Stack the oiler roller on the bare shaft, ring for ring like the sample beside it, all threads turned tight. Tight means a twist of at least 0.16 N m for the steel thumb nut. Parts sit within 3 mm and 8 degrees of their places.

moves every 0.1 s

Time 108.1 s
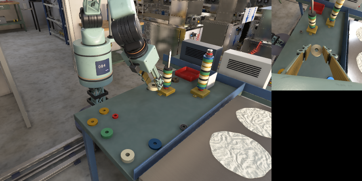C531 R522602441536583543578499438054e462446476

R521466544
R521467544
R521466544
R521466543
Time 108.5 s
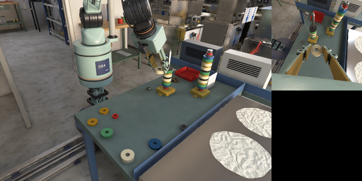C531 R530588459535583543578499438054e465433492

R521466543
R521467544
R521467543
R521469543
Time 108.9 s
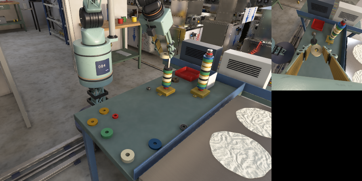C531 R538575477535583543578499438054e466421509

R520474541
R519485537
R516495533
R514503528
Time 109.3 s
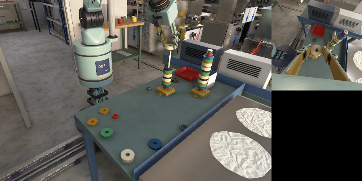C531 R546570492535583544578500438054e467415521

R511506522
R507505513
R503502506
hold
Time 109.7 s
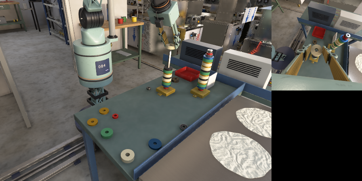C531 R548571497535582545579500438054e469415523

hold
hold
R500507500
R501514501
R501518501
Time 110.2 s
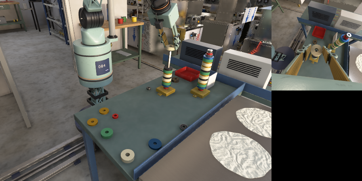C531 R548574497535582545579500438054e470416522

R500518500
R500524500
R500532500
R500542500
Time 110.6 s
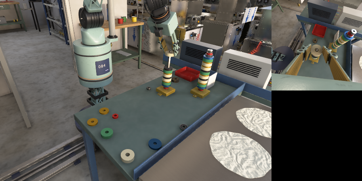C531 R548584497535582545579500438054e475421516

R500546500
R500540500
R499528500
R499515500
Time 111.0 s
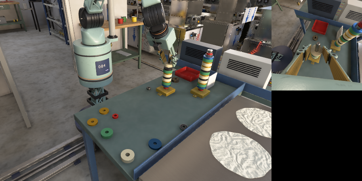C531 R548600497536581546579500438054e481429507

R500507500499500501514
hold
hold
hold
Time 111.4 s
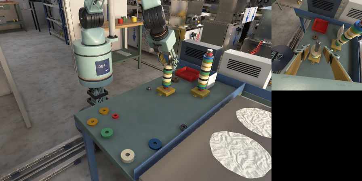C531 R548602497535582545579500438069e482430506

hold
hold
R491495489
R480492477
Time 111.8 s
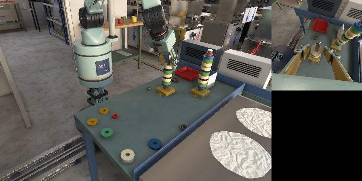C531 R547601496535582545579500438069e481430506

R468493467500499499500
R461500466500497500500
R456507468500495500500
R453513472500494501500
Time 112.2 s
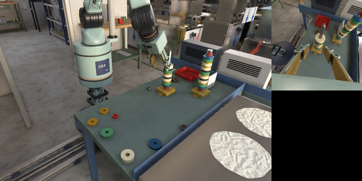C531 R532600483534582546581499441069e472431498

R452516474500493501500
R452517475500493501500
R452516474500492501500
R451517475500492502500
